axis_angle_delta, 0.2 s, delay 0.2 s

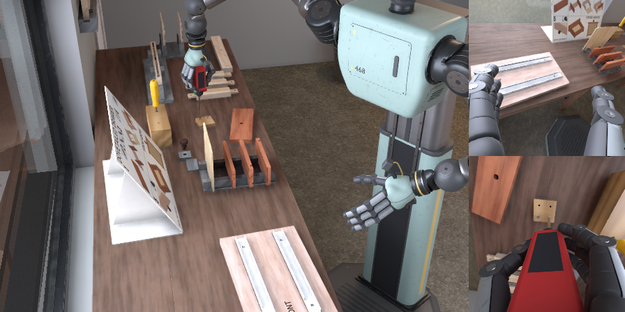R 199 -713 162, -2 -1 -100, 98 -22 -1, 36, tips 0 -25 144, 23 24 147, 0 29 146, -23 27 147. L 419 184 251, 46 -75 -48, -81 -57 12, 126, tips 0 76 145, 23 -74 147, 0 -74 147, -23 -74 147. Base. Camera 1460 939 1204, -55 -63 -55, -75 66 -2

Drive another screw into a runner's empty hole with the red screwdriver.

right position: 0.0 0.0 -0.7; rotation: -0.55 -0.81 0.19 0.1; gripper: 2.1; thumb: 0.0 3.1 -1.4; index: 0.0 -2.0 -0.7; middle: 0.0 -1.1 -0.3; ring: 0.0 -1.9 -0.5
left position: 0.0 0.0 0.0; rotation: -0.96 -0.28 0.03 0.1
base: 0.0 0.0 0.0
